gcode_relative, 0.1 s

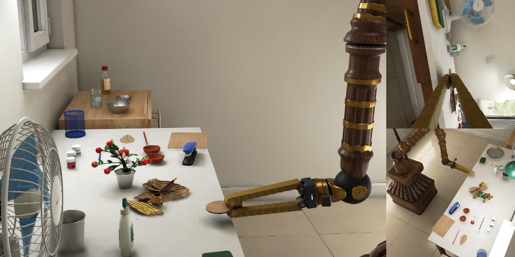R 860 249 44, 99 0 -14, 14 0 99, 2. Camera 1063 1438 598, -8 -96 -28, -100 8 0

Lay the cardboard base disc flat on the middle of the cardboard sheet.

G91 G1 X4.7 Y-7.7 Z4.0 A1.1 B0.1 C0.0 S0.0
